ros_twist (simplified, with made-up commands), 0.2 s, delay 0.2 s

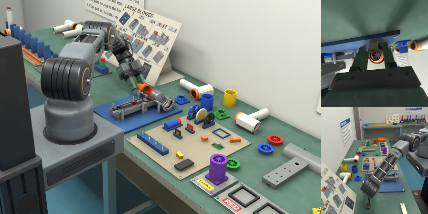R 549 232 39, -7 -70 -71, 99 -10 0, 38. Base. Camera -519 -899 787, 64 60 -48, 70 -72 4

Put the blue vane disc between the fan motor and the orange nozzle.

twist: {linear: {x: 0.000, y: 0.000, z: 0.122}, angular: {x: 0.00, y: 0.00, z: 0.00}}
gripper: {position: 0.038}
cmd_vel: {linear: {x: 0.000, y: 0.000}, angular: {z: 0.00}}
